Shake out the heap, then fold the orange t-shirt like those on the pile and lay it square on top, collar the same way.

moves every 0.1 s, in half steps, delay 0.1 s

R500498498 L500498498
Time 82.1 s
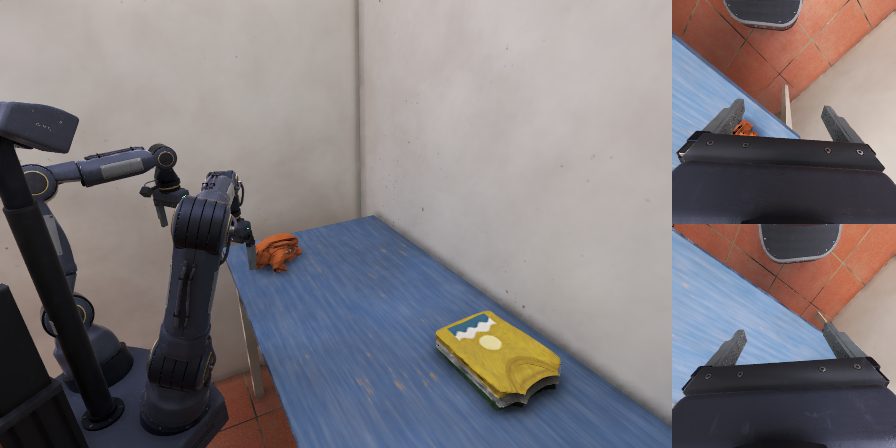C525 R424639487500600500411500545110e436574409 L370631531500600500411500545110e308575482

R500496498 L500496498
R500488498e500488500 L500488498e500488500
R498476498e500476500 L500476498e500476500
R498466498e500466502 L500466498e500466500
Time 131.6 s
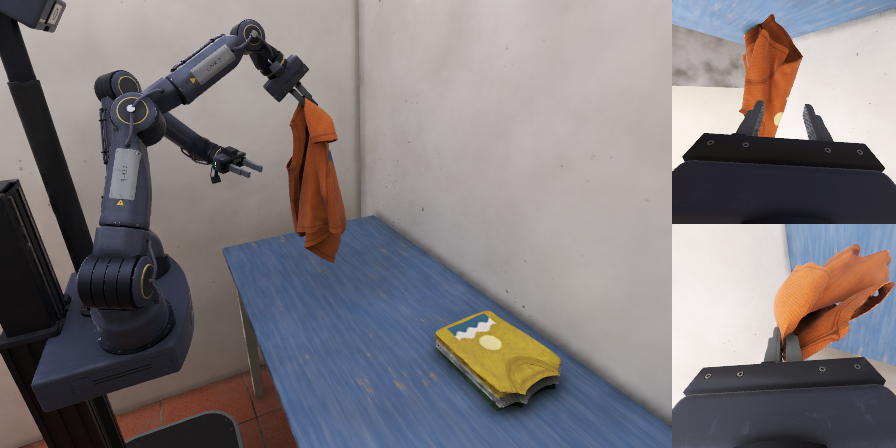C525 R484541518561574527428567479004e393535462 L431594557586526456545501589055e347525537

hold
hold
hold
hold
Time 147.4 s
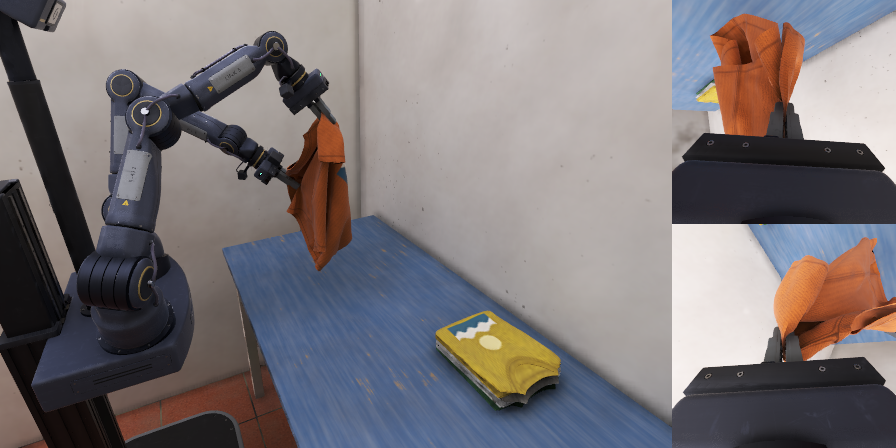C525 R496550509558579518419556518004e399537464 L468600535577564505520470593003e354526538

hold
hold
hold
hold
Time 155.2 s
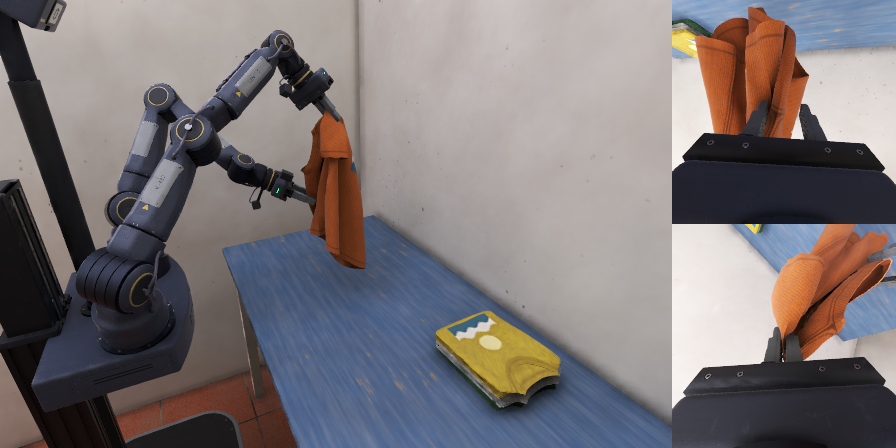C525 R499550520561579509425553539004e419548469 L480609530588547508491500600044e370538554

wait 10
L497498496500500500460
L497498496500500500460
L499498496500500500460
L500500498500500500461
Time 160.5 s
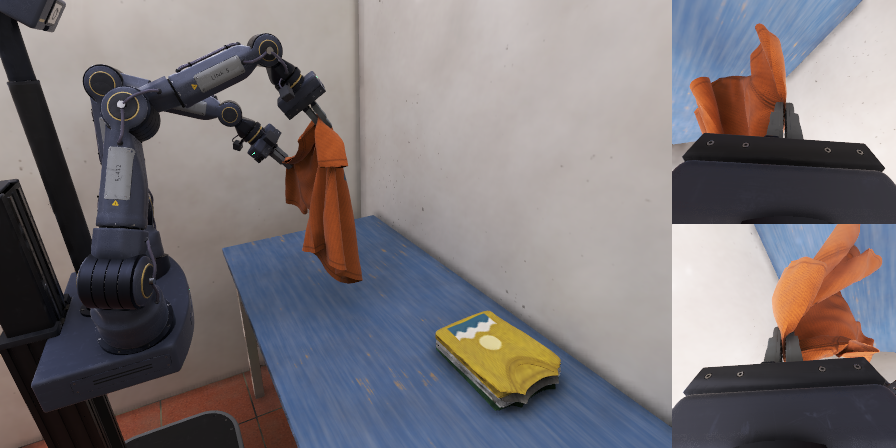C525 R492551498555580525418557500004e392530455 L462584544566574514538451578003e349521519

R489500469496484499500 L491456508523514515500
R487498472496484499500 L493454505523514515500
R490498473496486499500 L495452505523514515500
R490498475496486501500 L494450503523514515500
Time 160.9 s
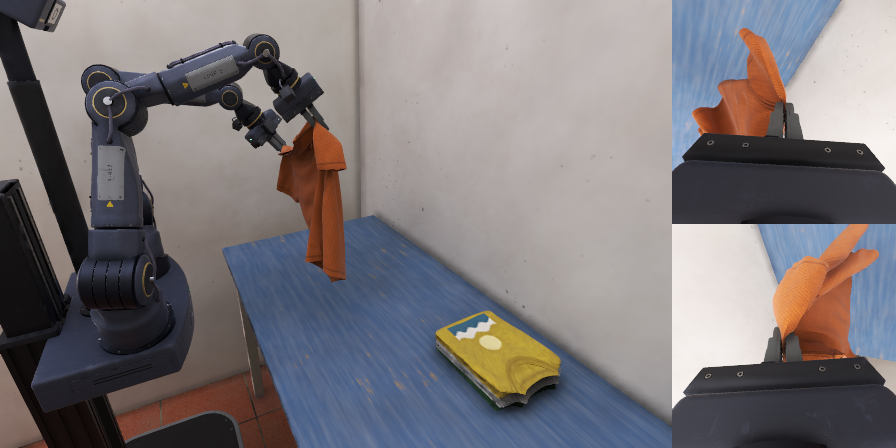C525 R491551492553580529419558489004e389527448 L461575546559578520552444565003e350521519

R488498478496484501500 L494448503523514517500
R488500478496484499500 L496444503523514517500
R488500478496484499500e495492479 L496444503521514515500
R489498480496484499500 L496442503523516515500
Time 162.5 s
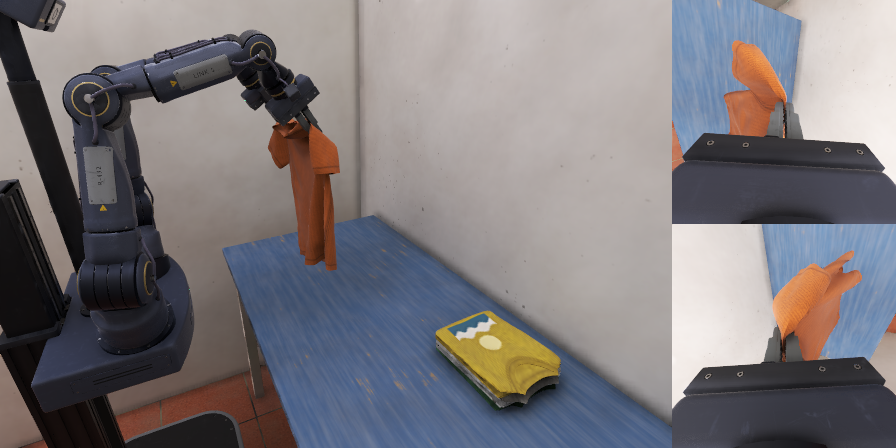C525 R487551484546581535425557467004e388523437 L460551548547581535575443533003e357521513

hold
hold
hold
hold
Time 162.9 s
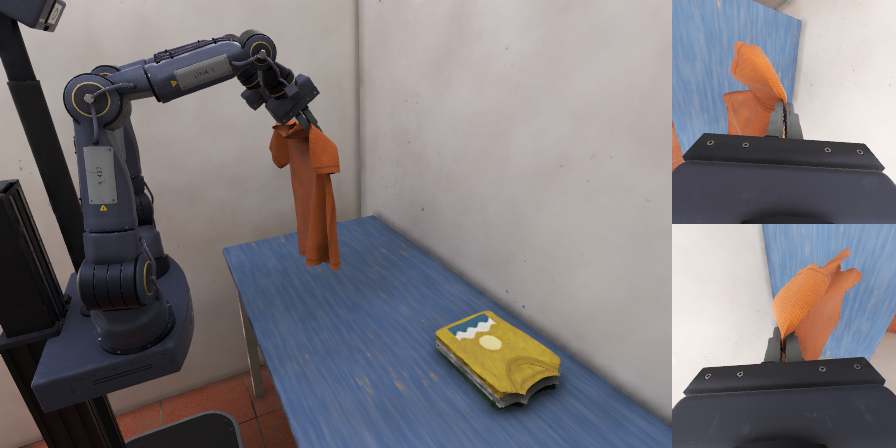C525 R487551485546581535425557467004e388523437 L460551548547581535575443533003e357521513

hold
hold
hold
hold
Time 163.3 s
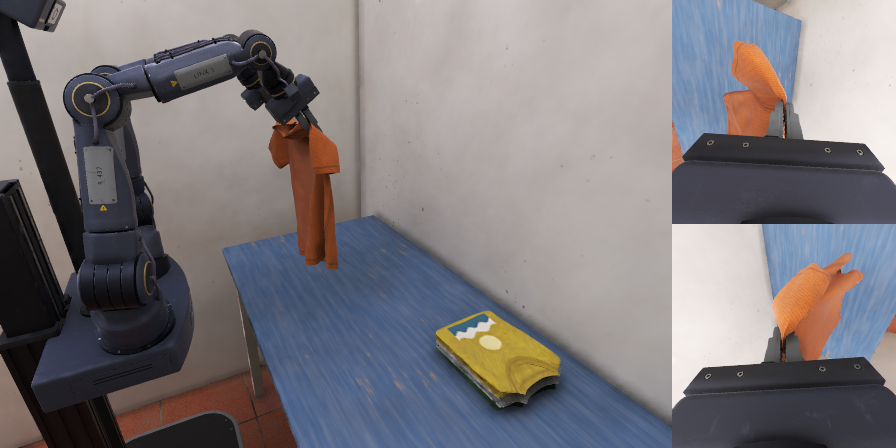C525 R487551485546581535425557467004e388523437 L460551548547581535575443533003e357521513

hold
hold
hold
R495496495498502498500 L494496499
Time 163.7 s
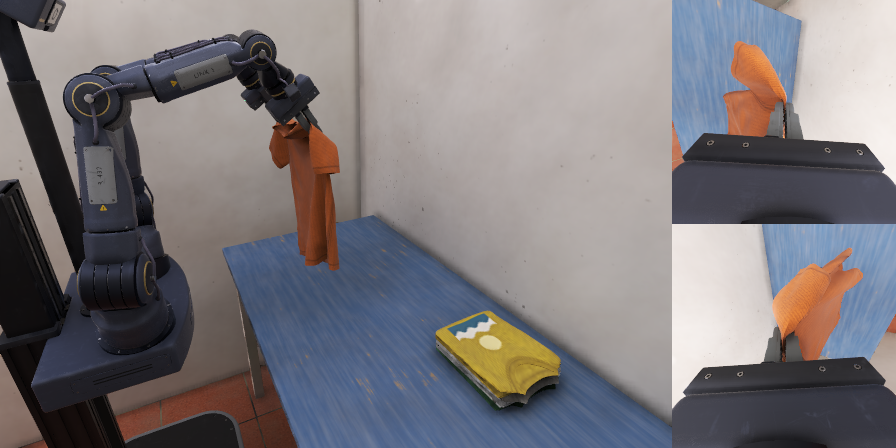C525 R487551485546581535425557467004e388523437 L460551548547581535575443533003e357521513

R492494491 L489494498500502500500
R490494487493504497500 L486492498498502500500
R490492485491506495500 L483492497498502498500
R488490486491508495500 L481492497496504499500
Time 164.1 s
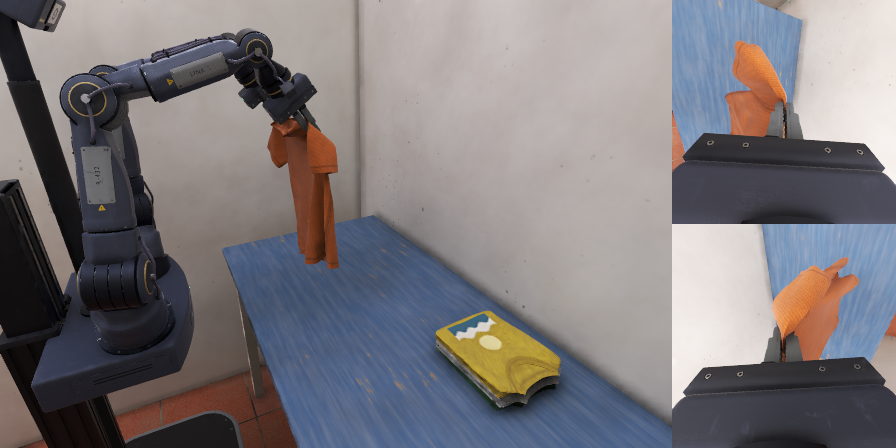C525 R485550483549582530425557467004e386523438 L457550548547581534575443533003e354520515

R487490484491508495500 L480492499496504499500e483500507
R490492485491506497500 L484492499e486500504
R492496489494504499500 L489494498
L494496499500500500500
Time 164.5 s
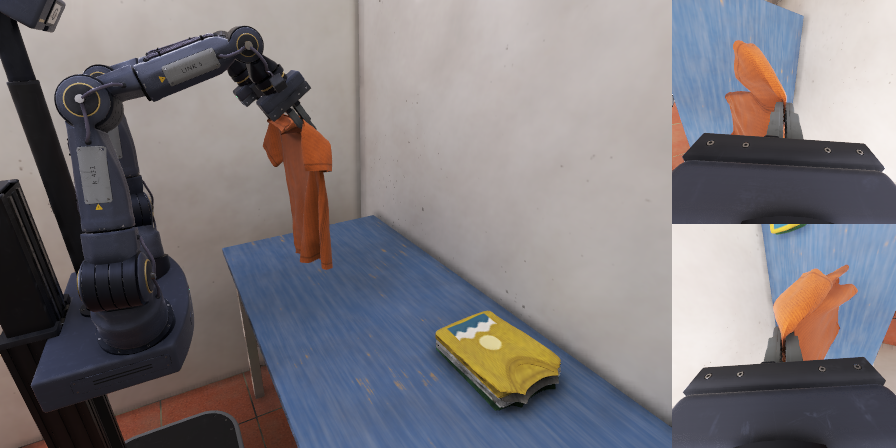C525 R483549480552582523425557467004e383524440 L454549548549582531575443533003e351520516

R497498496
hold
hold
hold
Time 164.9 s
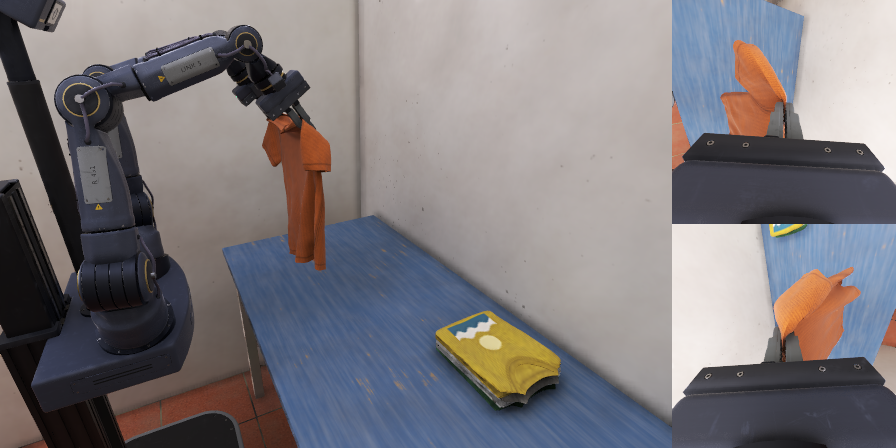C525 R483549480552582523424557467004e383524440 L454549548549582531575443533003e351520517

R543566517e523510531 L543566517
R570608529e540516548 L570608529
R506516501e497502505 L505514503
R424396466e450486453 L424394466
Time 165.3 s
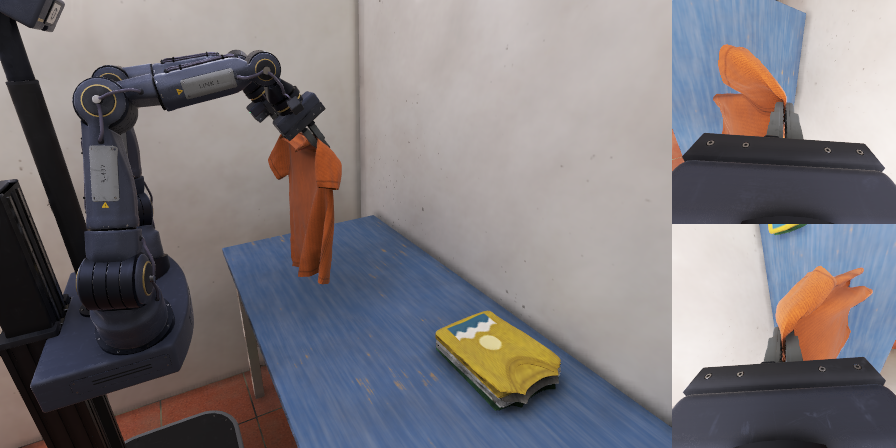C525 R491559483552583522424556467004e386525444 L462559551548582531576444533003e356520515

R463466486e488496488 L463466486
R557590525e545514543 L555590526
R538540510e517506516 L535538517
R449416472e461488460 L448416478
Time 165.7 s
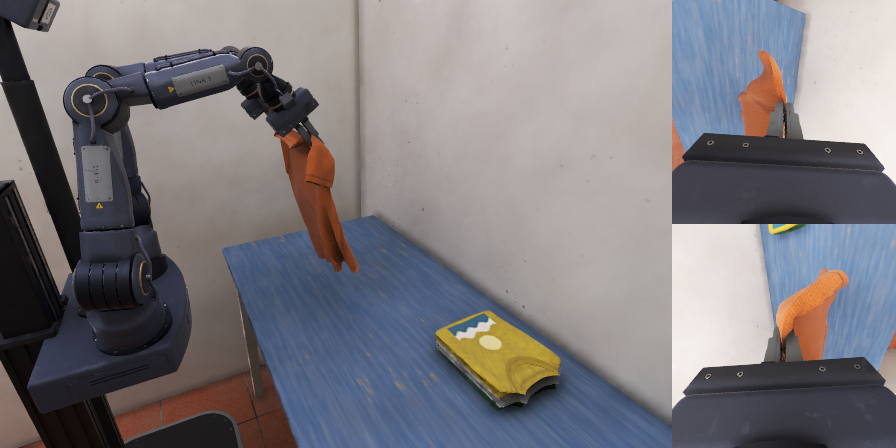C525 R491559483552583522424556467004e386525444 L461559551548582531576444533003e356520514

R466466487e488496488 L465466485
R552588524500500498500e545516543 L550590524
R551556516e528510526 L548556523
R471438480e476490474 L470436487
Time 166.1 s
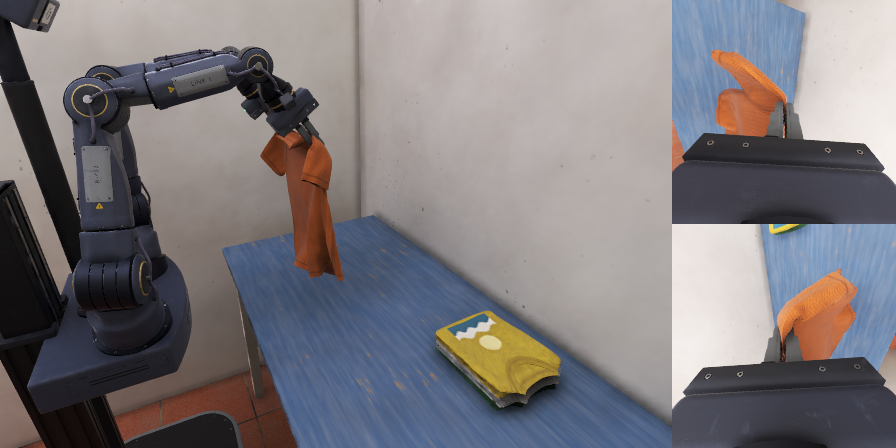C525 R492560483552582522424557467004e387526444 L462560551548582531576443533003e357521514

R433410472 L432408470
R461460484 L461462484
hold
hold
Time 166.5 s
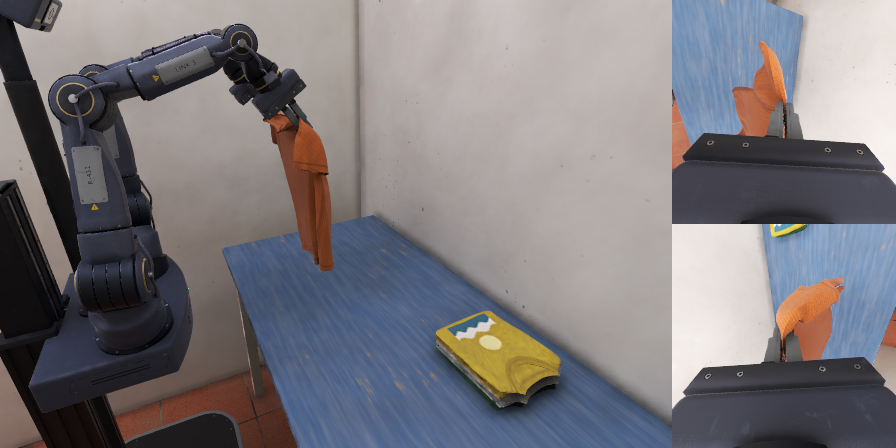C525 R483548480553582523425557467004e382524440 L454548548549582531575443533003e351520516

hold
hold
R493496497 L491496497
R496498499 L493498497
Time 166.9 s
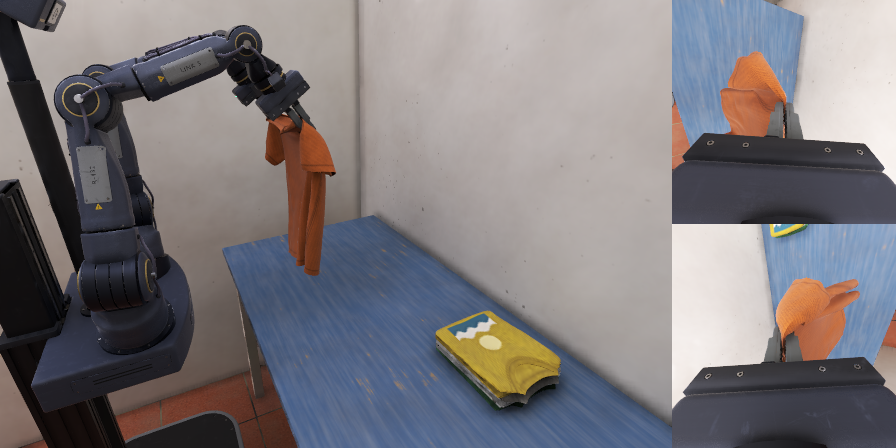C525 R483549480552582523425557467004e382524440 L454548548549582531575443533003e351520516

hold
hold
R497498496
hold
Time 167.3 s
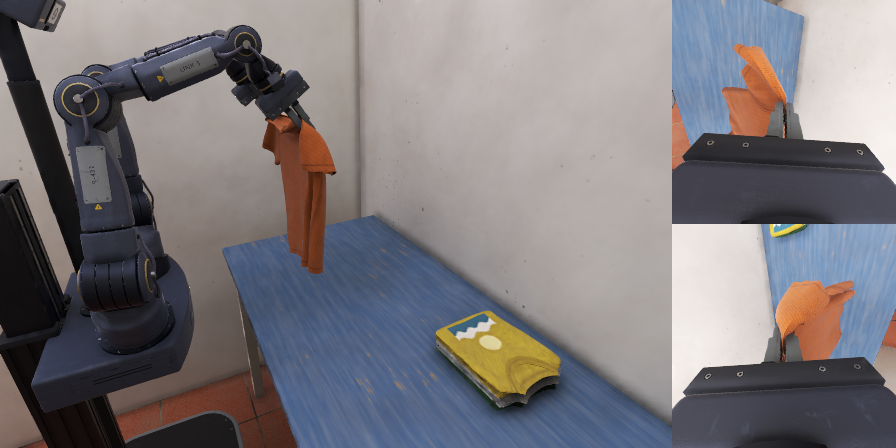C525 R483549480552582523425557467004e382524440 L454549548549582531575443533003e351520516

hold
hold
hold
hold
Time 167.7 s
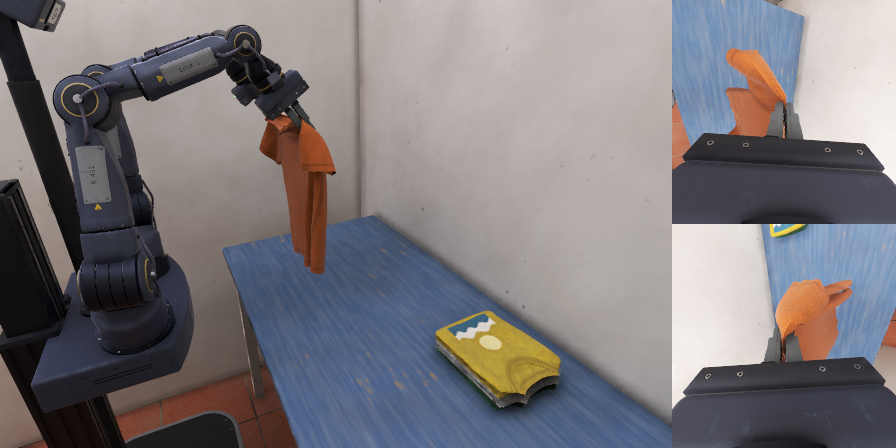C525 R483549480552582523425557467004e382524440 L454549548549582531575443533003e351520516

hold
hold
hold
hold
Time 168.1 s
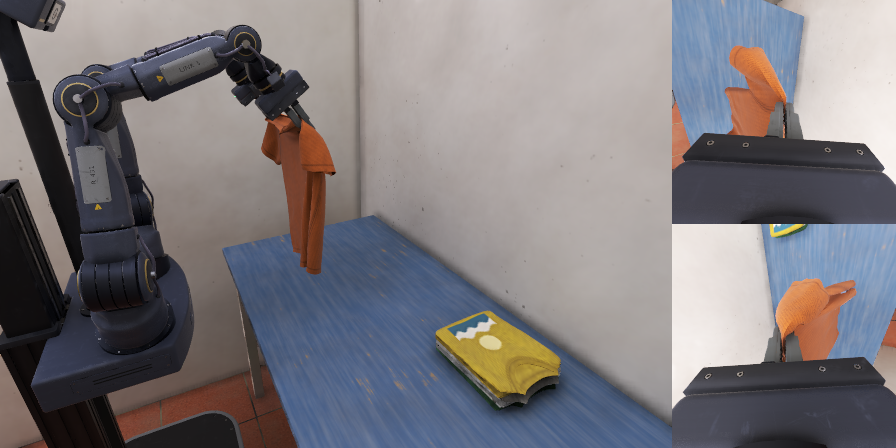C525 R483549480552582523425557467004e382524440 L454549548549582531575443533003e351520516

hold
hold
hold
hold
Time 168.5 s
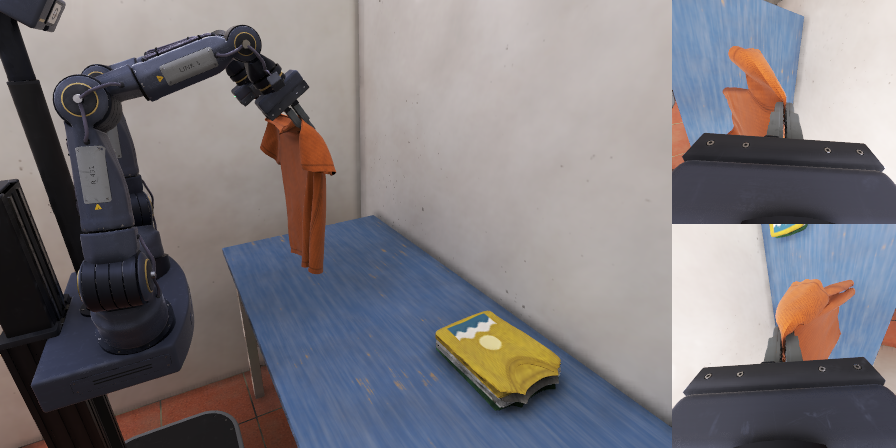C525 R483549480552582523425557467004e382524440 L454549548549582531575443533003e351520516

hold
hold
hold
hold
hold
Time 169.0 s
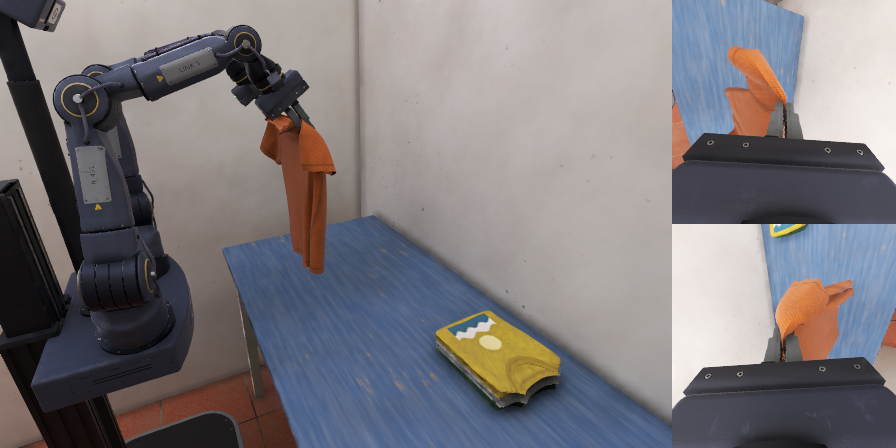C525 R483549480552582523425557467004e382524440 L454549548549582531575443533003e351520516

R483502493499500504500 L483500493498500502500
R465506485497500507500 L465504483497500507500
R446512476496500511500 L448510476496502511500
R434516470494500515500e466498479 L434518470494502515500
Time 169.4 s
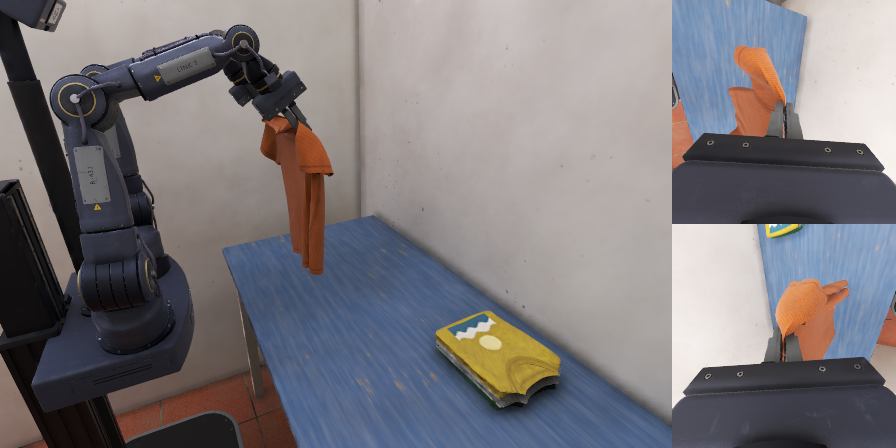C525 R478550478549584522423554467004e379523436 L449549546546584530577446534003e346521520

R432522468493500517500 L430522471493500517500
R432526470491500518500 L432526470493500519500
R435528472491500518500 L435528472493500519500
R437530472493500517500e469502483 L437532472493500517500
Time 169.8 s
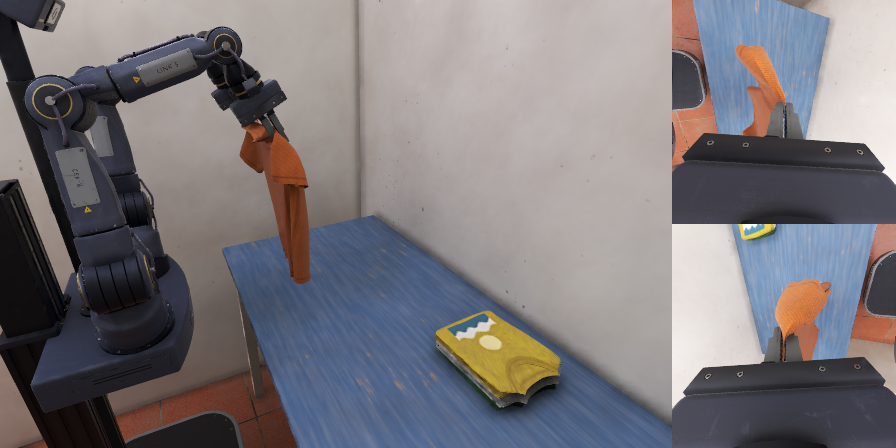C525 R464555472539591517417542464004e371523432 L435555540536590525583457535003e338523529

R441532473493500517500 L439532471491500518500
R443534475493500517500 L441534475491500518500
R445536474493500517500 L445536474493500517500
R447538474493500517500 L447538474493500517500
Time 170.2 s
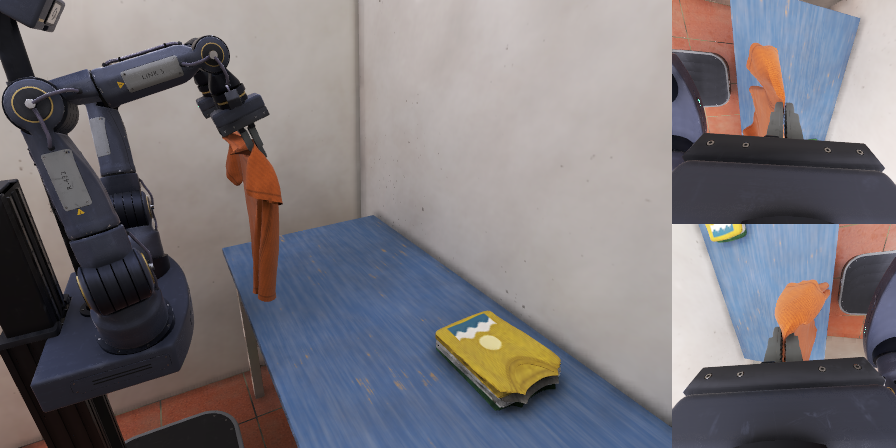C525 R452562467527595512412530462004e366524428 L423562534524595519588470538003e334527538

R447542474493500517500e476506492 L445542474493498519500
R448546476493500517500 L446546476493500519500
R448552476491500518500 L448550476493500517500
R450558476491500518500 L450556478491500518500e491518532
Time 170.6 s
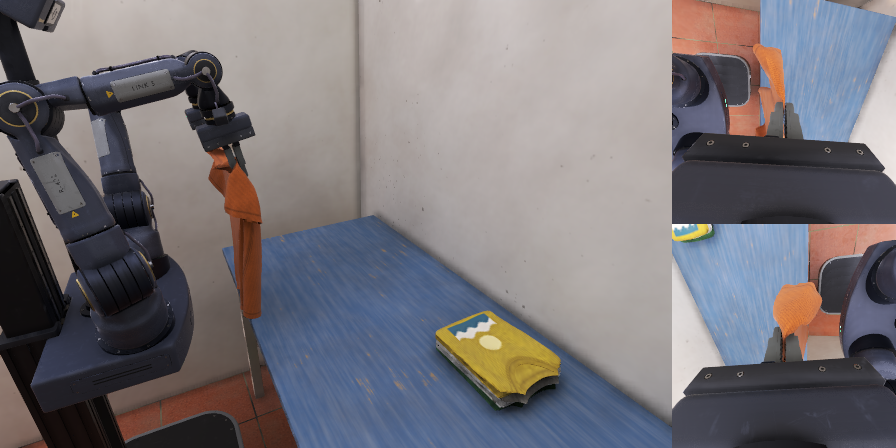C525 R441572462515599507409517461004e361525426 L411572529512598515591483539003e331530544

R456560481493500517500 L458560480491500518500e496512523
R465560485493500517500 L467560483493500517500
R480560489494500513500 L478560489494500513500
R491560493497500509500 L489560494495500509500
